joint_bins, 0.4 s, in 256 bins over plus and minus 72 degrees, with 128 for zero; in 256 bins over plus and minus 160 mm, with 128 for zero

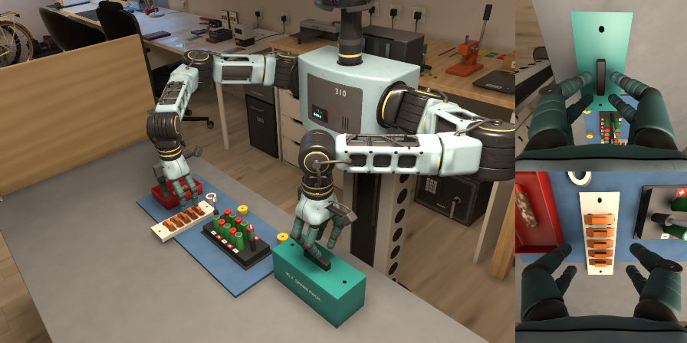R joints 103 34 -107 83 102 -82 -45, 541 -167 96, 0 0 -100, -1 100 0, 78, tips 19 -47 131, 19 47 131, -19 47 131, -19 -47 131. L joints 112 62 -105 111 101 -91 -132, 443 260 147, 0 0 -100, 100 1 0, 23, tips 19 20 131, 19 -19 131, -19 -19 131, -19 19 131. Torso joints 669. Base. Camera 916 725 753, -49 -68 -53, -78 62 -8

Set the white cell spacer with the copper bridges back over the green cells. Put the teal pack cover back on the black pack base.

127 128 127 128 127 129 128 178 128 128 128 128 128 128 128 128 128 128 128 128 127 128 127 128 127 129 128 55 128 129 128 128 127 128 128 127 128 128 129 128 128 128 128 128
